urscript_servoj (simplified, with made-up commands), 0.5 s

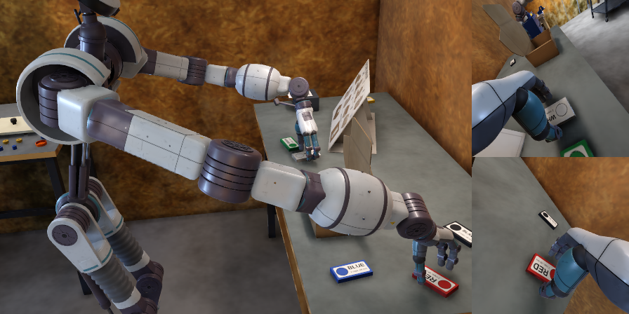R joints 92 34 -108 45 119 -31 -40, 942 -347 46, 8 -10 -99, 82 58 1, 75, tips 21 10 153, 30 106 155, 5 106 155. L joints 59 55 -54 75 103 -65 -71, 699 393 31, 1 0 -100, -27 96 -1, 75, tips 21 -10 153, 30 -106 155, 6 -106 154. Torso joints 539. Base. Camera 487 -1345 946, -4 88 -47, 100 0 -7
right: servoj([1.6124, 0.5882, -1.8852, 0.7863, 2.0823, -0.5358, -0.6962])
right: rq_move(93)
right: set_thumb([0.021, 0.010, 0.153])
right: set_index([0.030, 0.106, 0.155])
right: set_middle([0.005, 0.106, 0.155])
left: servoj([1.0231, 0.9533, -0.9404, 1.3092, 1.7890, -1.1316, -1.2365])
left: rq_move(94)
left: set_thumb([0.021, -0.010, 0.153])
left: set_index([0.030, -0.106, 0.155])
left: set_middle([0.006, -0.106, 0.154])
set_torso([0.539])
set_base([0.000, 0.000, 0.0000])

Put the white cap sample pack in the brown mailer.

right: set_thumb([0.021, 0.011, 0.153])
right: set_index([0.029, 0.106, 0.155])
left: servoj([1.0112, 0.9419, -0.9392, 1.2901, 1.7867, -1.1227, -1.2546])
